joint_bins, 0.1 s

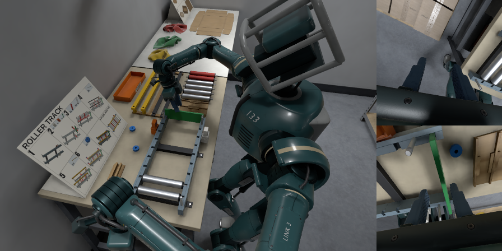R joints 78 66 -77 114 -79 103 62, 352 -285 131, -28 6 -96, -22 -98 0, 37. L joints 110 64 -97 99 101 -100 35, 448 344 231, 0 0 -100, 0 -100 0, 45. Torso joints 378. Base. Camera 311 565 843, 0 -71 -70, -100 1 0

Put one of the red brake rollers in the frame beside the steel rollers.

127 142 129 125 127 131 111 86 128 128 128 128 128 128 128 104 128 128 128 128
